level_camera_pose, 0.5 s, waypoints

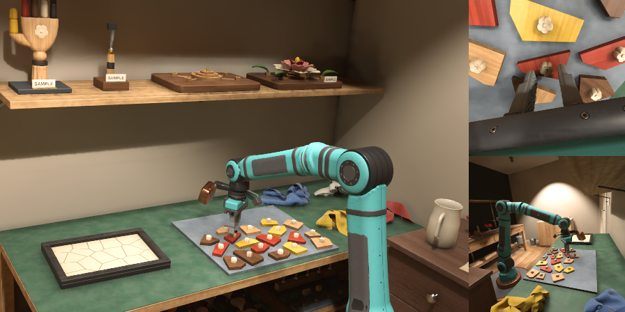R 83 839 1777, 0 100 0, -39 0 -92, 30. Camera 896, 3 30 95, 99 -10 0
R521710694500600500461500408030

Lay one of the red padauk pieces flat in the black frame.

R521714694
